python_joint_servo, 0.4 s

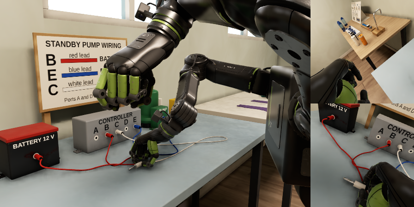R joints 103 23 -117 118 -132 75 -41, 470 -33 -4, 14 28 -95, 91 -42 1, 1, tips 18 37 105, 18 62 106, 7 44 69, -10 40 61, -21 40 56. L joints 144 58 -109 123 91 -108 112, 392 290 253, 11 -8 -99, -58 -82 0, 12, tips 17 -27 106, 18 -66 108, 7 -43 74, -10 -40 66, -21 -39 59. Torso joints 302. Base. Camera 231 699 352, 25 -95 -19, -97 -25 0
right.servo_j([1.795, 0.395, -2.036, 2.068, -2.310, 1.311, -0.717])
right.gripper.move(0.001)
right.move_thumb(0.018, 0.037, 0.105)
right.move_index(0.018, 0.062, 0.106)
right.move_middle(0.007, 0.044, 0.069)
right.move_ring(-0.010, 0.040, 0.061)
right.move_little(-0.021, 0.040, 0.056)
left.servo_j([2.521, 1.009, -1.899, 2.143, 1.582, -1.882, 1.948])
left.gripper.move(0.012)
left.move_thumb(0.017, -0.027, 0.106)
left.move_index(0.018, -0.066, 0.108)
left.move_middle(0.007, -0.043, 0.074)
left.move_ring(-0.010, -0.040, 0.066)
left.move_little(-0.021, -0.039, 0.059)
torso.move(0.302)
base.move(0.000, 0.000, 0.000)

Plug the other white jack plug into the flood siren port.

right.servo_j([1.800, 0.397, -2.032, 2.075, -2.300, 1.312, -0.719])
right.gripper.move(0.000)
right.move_thumb(0.018, 0.040, 0.104)
right.move_index(0.018, 0.059, 0.106)
right.move_middle(0.007, 0.044, 0.064)
right.move_ring(-0.010, 0.040, 0.058)
right.move_little(-0.021, 0.040, 0.052)
left.move_index(0.017, -0.066, 0.107)
left.move_middle(0.007, -0.044, 0.073)
left.move_little(-0.021, -0.040, 0.059)
